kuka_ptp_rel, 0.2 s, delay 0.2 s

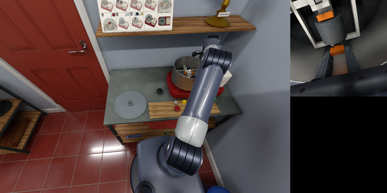R joints 30 65 33 -9 77 63, 620 -361 193, -1 -17 -98, 100 -2 0, 27. Torso joints 539. Base. Camera 13 145 773, 57 -6 -82, -11 -99 0

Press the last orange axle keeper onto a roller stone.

PTP_REL {A1 -0.06, A2 0.10, A3 0.54, A4 -0.02, A5 -0.62, A6 0.15}
GRIP(15.9)
